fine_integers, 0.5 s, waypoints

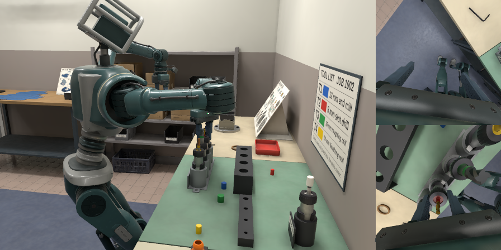R 365 -174 134, 0 0 -100, -97 -22 0, 41. L 341 239 231, 0 0 -100, 0 -100 0, 110. Base. Camera -183 -1179 512, 41 87 -27, 90 -43 0
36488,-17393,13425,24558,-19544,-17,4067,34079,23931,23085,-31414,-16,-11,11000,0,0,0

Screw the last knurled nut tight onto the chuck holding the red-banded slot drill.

36524,-17406,13459,24569,-19549,-2,5068,34101,23958,23047,-31417,-17,-2,11000,12,-3,1
